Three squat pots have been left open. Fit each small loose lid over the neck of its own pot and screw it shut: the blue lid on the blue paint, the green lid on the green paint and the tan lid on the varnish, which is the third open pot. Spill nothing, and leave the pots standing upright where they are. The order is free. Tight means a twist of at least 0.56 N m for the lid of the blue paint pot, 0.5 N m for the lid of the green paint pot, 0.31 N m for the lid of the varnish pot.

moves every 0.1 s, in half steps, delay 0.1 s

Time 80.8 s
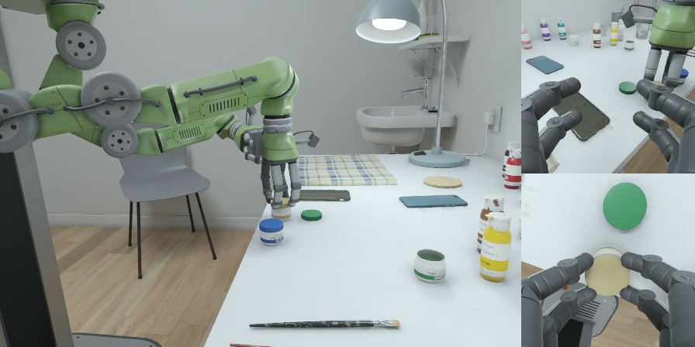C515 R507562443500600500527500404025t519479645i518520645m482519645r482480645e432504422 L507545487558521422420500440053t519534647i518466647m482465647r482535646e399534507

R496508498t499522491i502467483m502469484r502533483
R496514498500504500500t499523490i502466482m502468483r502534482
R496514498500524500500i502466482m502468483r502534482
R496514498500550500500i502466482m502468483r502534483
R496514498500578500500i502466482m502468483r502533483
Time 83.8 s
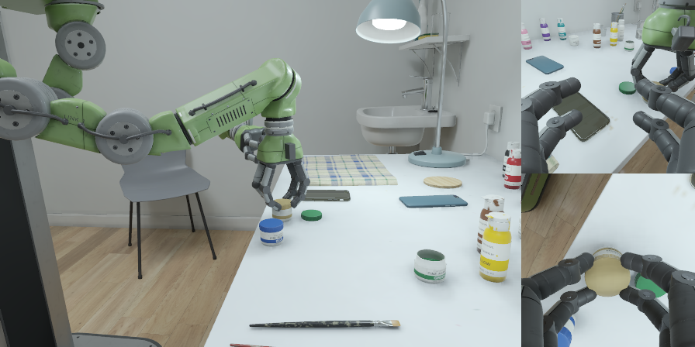C515 R508563443500600500591500540024t519480645i518520644m482519644r482480644e436520422 L507545487558521422420500440053t519534647i518466647m482465647r482535646e399534507

R494500499t500499500i500501500m500501500r500499500
Rt499501500i500497500m500497500r500503500
Rt499513496i500480493m500481493r500520493
Rt499523491i500466484m500467484r500533485
Rt499526488i500462480m500463480r500537481
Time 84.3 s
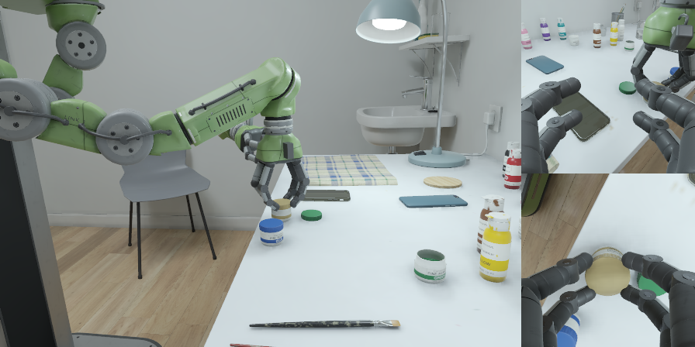C515 R507563443500600500592500538025t519479645i518520645m482519645r482480645e435520423 L507545487558521422420500440053t519534647i518466647m482465647r482535646e399534507

hold
Rm500465481
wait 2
R496488498
R496472498502494499500
R499456498502474499500
R499446498500450500500 L496500495m500501500r500499500
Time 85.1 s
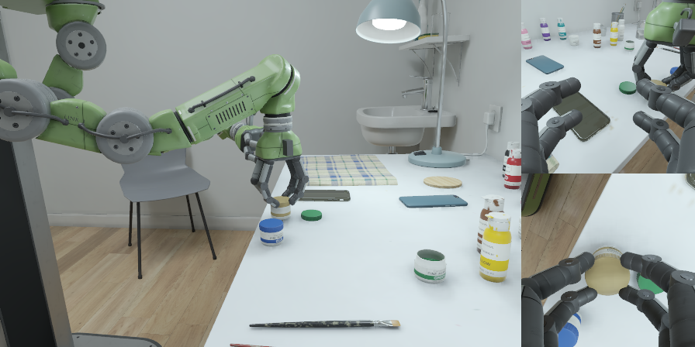C515 R507561443500600500592500540023t519480645i518519645m482518645r482481644e435520423 L507545487558521422420500440053t519534647i518466647m482465647r482535646e399534507

R499442498500430500500 L492502476500504500500
R497442500500420500500 L489506453500510500500
R497442500500416500500 L487510430499516498500
R497444500500416500500 L483514415499520498500
R498456497500432500500 L479516407500522500500
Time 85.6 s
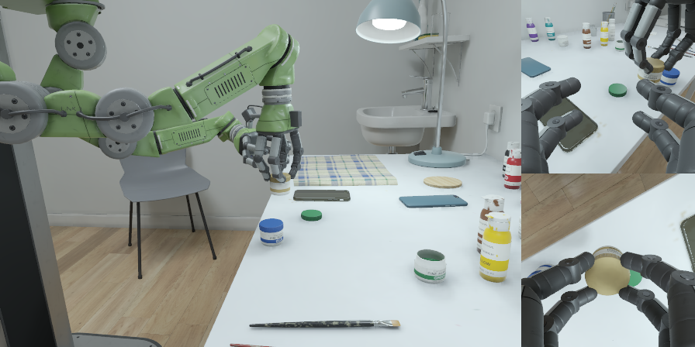C515 R507546443500600500553500585023t519480645i518519645m482518645r482481644e437509423 L505546478553521418416500446053t519534647i518466647m482466647r482534646e399535505

R498468497500452500500 L484514407502520499500
R499482498498476501500 L495510405500516500500
R497494500498492501500 L506506410500512500500
R497500500 L512502427
Re492480496 L513500447500502500500t500497500i500503500m500503500r500497500
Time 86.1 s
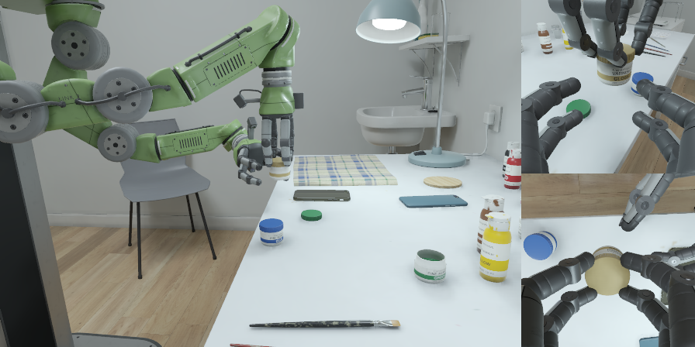C515 R507540443500600500518500598023t519480645i518519645m482518645r482481644e437502423 L503550454540521411409500460053t519534647i518466647m482466647r482534646e401536503

R497496500502500499500e495480496 L510498464t500495499i500508499m500508499r500493499e510502497
L507496477t500484496i500523494m500523494r500478494e512498496
L503498488t500496500i500503500m500503500r500497500
L499500496t500497501i500498501m500503501r500498501
Lt500503501m500500503r500501503
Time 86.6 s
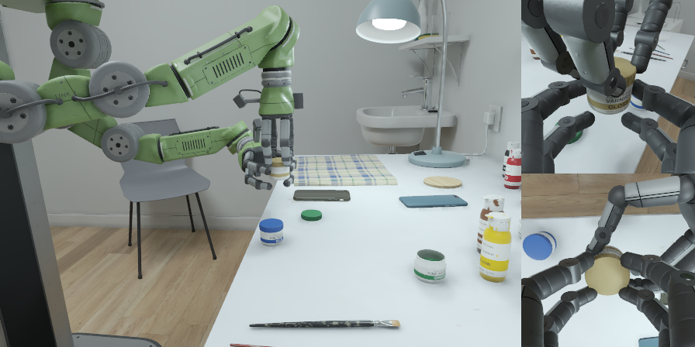C515 R507540443500600500518500598023t519480645i518519645m482518645r482481644e436499423 L506550445539521410408500460036t519527645i518475645m482481644r482520644e404536501

R499498498 Lm500503501
Lm500504500
Lm500505500r500495500
Lm500505500r500495500
L499498498m500505500r500495500
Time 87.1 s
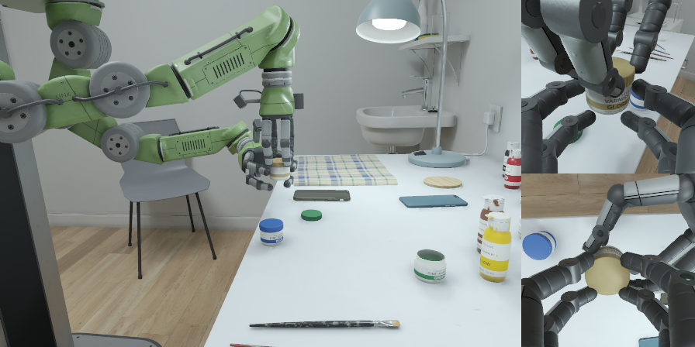C515 R507540443500600500518500598023t519480645i518519645m482518645r482481644e436500423 L506550445539521410408500460042t519530646i518472647m482480647r482521647e404536501

Lm500505500r500495500
Lm500505500r500495500
Lm500505500r500495500
Lm500505500r500495500
Lm500505500r500495500
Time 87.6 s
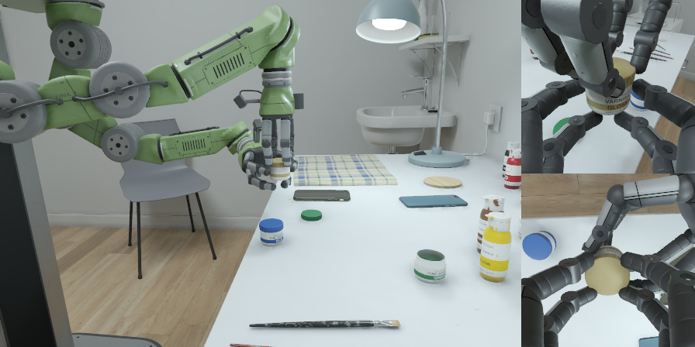C515 R507540443500600500518500598023t519480645i518519645m482518645r482481644e436500423 L506550445539521410408500460042t519530646i518472647m482488647r482514647e404536501

Lm500505500r500495500
Lm500505500r500495500
Lm500504500r500495500
Lt500489497i500517495m500515492r500485492
Lt500474491i500537484m500533477r500467478
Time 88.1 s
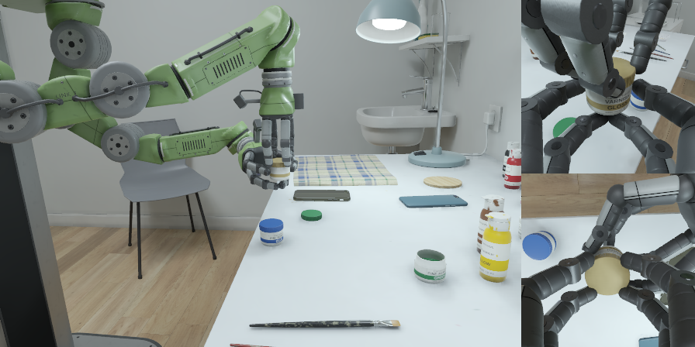C515 R507540443500600500518500598023t519480645i518519645m482518645r482481644e436500423 L506550445539521410408500460042t519530646i518472647m482494647r482508647e404536501

Lt500497501i500499501m500502500r500497500
Lt500489497i500517495m500518491r500482491
Lt500475490i500537483m500535475r500465476
Lt500464480i500551467m500547456r500453457
Lt500465481i500550468m500546457r500454458
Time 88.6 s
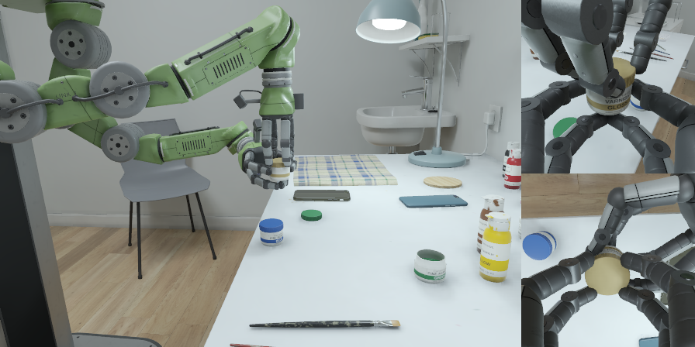C515 R507540443500600500518500598023t520480645i518519645m482518645r482481644e436500423 L506550445539521410408500460034t519525646i518475646m482495646r482505646e404536501

Lt500464481i500550468m500547458r500453458
hold
hold
R496498498500514500500t499526488i500462479m500463479r500537480
R496498498500530500500e500496500 Le503502500
R497498500500544500500
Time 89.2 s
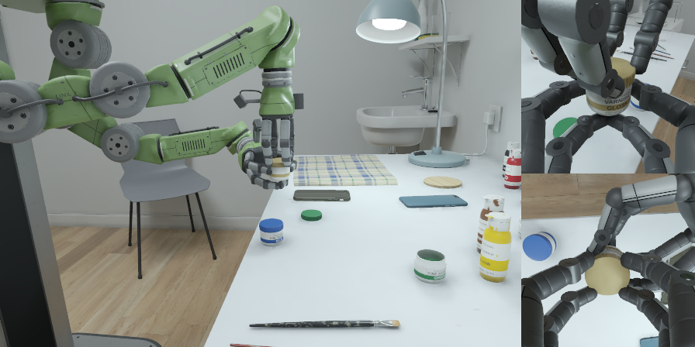C515 R507540443500600500522500598023t520480645i518519645m482518645r482481644e436500423 L506550445539521410408500460033t519524645i518476646m482496646r482505646e404536501

R497498500500554500500
R496498498500560500500 L497498500500500500500
R496498498500558500500 Lt499466483i500552466
R498498497500548500500 L500500500
R498498497500534500500 Lt500469485i500554464
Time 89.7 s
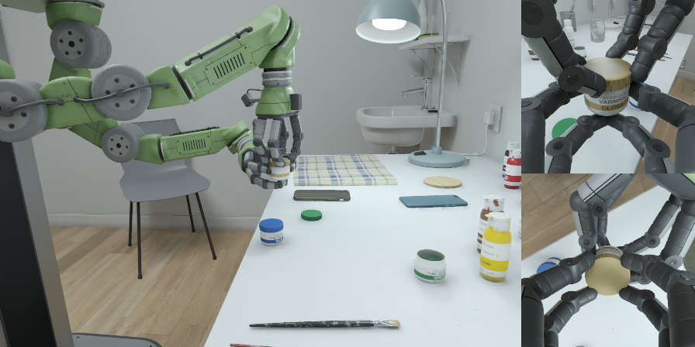C515 R507540443500600500563500578022t520481645i518519645m482518645r482481644e437501423 L506550445538521410408500462032t519522644i518474647m482496646r482505646e405536501

R496498498500520500500 L500500500
R496498498
Rt498526487i501461478m501462478r501537479
hold
Lt500476490i500545476m500539471r500462472
Lt500492498i500517495m500515493r500485493
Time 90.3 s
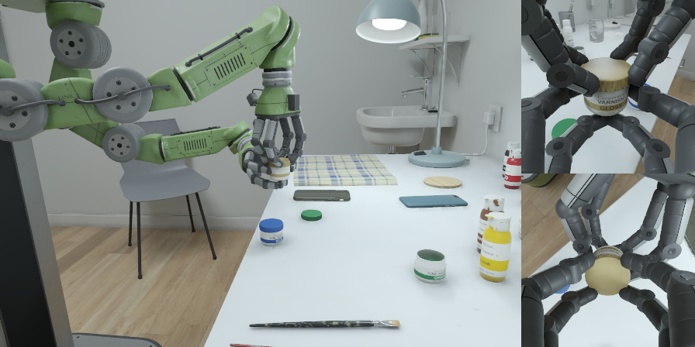C515 R507540443500600500573500568023t519481645i518519645m482518645r482481644e437502423 L506550445537521409407500462032t518522644i518473647m482496646r482505646e405536501

Lt500501500i500499500m500500501r500500501
Lt500501500m500499500r500501500
Lt500501500i500499499m500499499r500501499
Lt500501500i500498500m500499499r500501499
Lt500505500i500495499m500494499r500506499
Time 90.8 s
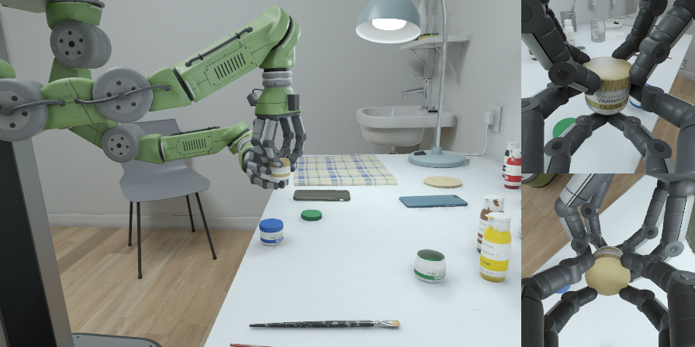C515 R507540443500600500574500567023t519481645i518519645m482518645r482481644e437502423 L506550445538521410408500461037t518525644i518471648m482493647r482507647e405536501

Lt500515502i500491500m500483500r500518500
Lt501519502i500492499m500476500r500524500
Lt500511502i500496500m500478501r500521501
Lt500502500i500501499m500486500r500513500
Lt500496500i500503500
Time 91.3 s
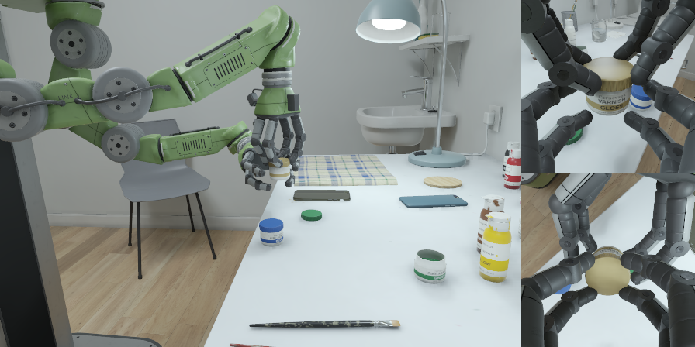C515 R507540443500600500574500567023t520481645i518519645m482518645r482481644e437502423 L506550445538521410408500461063t518542646i518463647m482473647r482528647e405536501

Lt500495500
Lt500495500
Lt500495500
hold
L497498502
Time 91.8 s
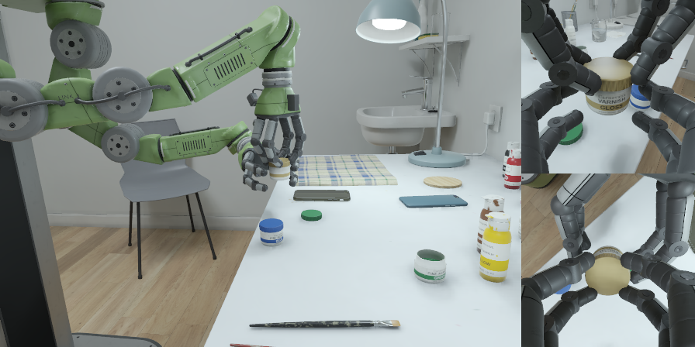C515 R507540443499600500574500567023t520481645i518519645m482518645r482481644e437502423 L506550445538521410408500461054t518536646i518466647m482466647r482534646e404536501

L489498526
L480498553500498500500
L480494583500494500500
R497500500500502500500 L488488603500488500500
R497516500500512500500 L505482609500482500500
